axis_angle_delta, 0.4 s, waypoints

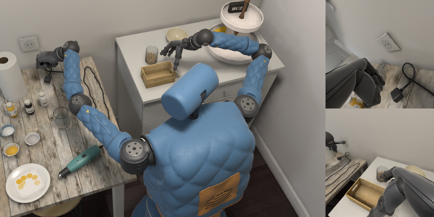R 525 -131 226, -11 50 -86, 99 -5 -16, 96, tips 17 -13 122, 29 106 123, 6 107 125, -18 107 121. L 809 386 113, 6 25 -97, -61 -76 -24, 0, tips 23 -44 81, 24 -48 124, 6 -44 76, -13 -40 67. Camera -431 556 1422, 48 -35 -80, -48 -87 9

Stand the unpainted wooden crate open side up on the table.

right position: 0.0 0.0 0.0; thumb: 0.0 0.0 0.0; index: -0.1 0.0 0.0; middle: 0.0 0.0 0.0; ring: 0.0 0.0 0.0
left position: -0.1 0.0 0.0; gripper: 9.0; thumb: -0.6 5.6 4.1; index: 0.5 -5.2 0.1; middle: 0.0 -6.2 5.0; ring: 0.0 0.0 0.0
